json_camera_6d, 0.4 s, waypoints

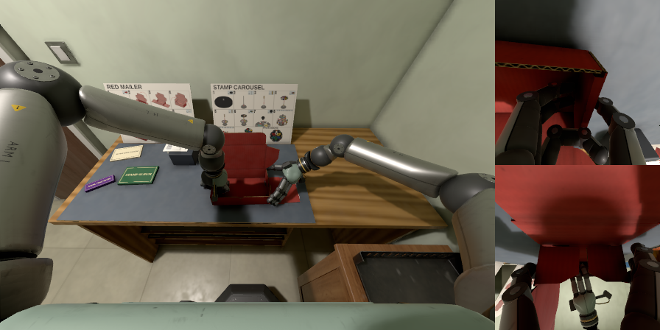R 85 77 689, -78 47 42, 12 77 -63, 126, tips 0 -75 143, 23 85 141, 0 85 141, -23 86 140. L -132 91 687, -12 48 87, -99 -2 -13, 19, tips 0 24 146, 23 -13 141, 0 -13 141, -23 24 86. Base. Head 0 48. Camera 612, 0 -67 -74
{"right": {"position": [0.085, 0.077, 0.689], "rotation": [0.616, 0.441, 0.653, 0.120, 0.767, -0.631], "gripper": 0.126, "thumb": [0.000, -0.075, 0.143], "index": [0.023, 0.085, 0.141], "middle": [0.000, 0.085, 0.141], "ring": [-0.023, 0.086, 0.140]}, "left": {"position": [-0.132, 0.091, 0.687], "rotation": [0.045, 0.877, -0.477, -0.992, -0.017, -0.125], "gripper": 0.019, "thumb": [0.000, 0.024, 0.146], "index": [0.023, -0.013, 0.141], "middle": [0.000, -0.013, 0.141], "ring": [-0.023, 0.024, 0.086]}, "base": [0.000, 0.000, 0.000], "head": [0.000, 0.838]}

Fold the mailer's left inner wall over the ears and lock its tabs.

{"right": {"position": [0.085, 0.076, 0.690], "rotation": [0.617, 0.441, 0.652, 0.119, 0.766, -0.631], "gripper": 0.126, "thumb": [0.001, -0.075, 0.143], "index": [0.023, 0.085, 0.141], "middle": [0.000, 0.086, 0.142], "ring": [-0.023, 0.086, 0.141]}, "left": {"position": [-0.134, 0.101, 0.695], "rotation": [0.047, 0.867, -0.496, -0.992, -0.017, -0.123], "gripper": 0.030, "thumb": [0.000, 0.027, 0.146], "index": [0.023, -0.022, 0.143], "middle": [0.000, -0.022, 0.143], "ring": [-0.023, 0.019, 0.096]}, "base": [0.000, 0.000, 0.000], "head": [-0.001, 0.838]}
